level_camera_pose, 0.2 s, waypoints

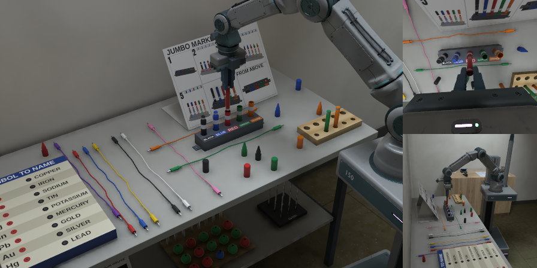R 68 857 1496, 0 100 -1, 84 0 54, 13. Base. Camera 1055, -1 58 82, 100 2 0
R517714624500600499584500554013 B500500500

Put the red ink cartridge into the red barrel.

R517718624500600499584500554000
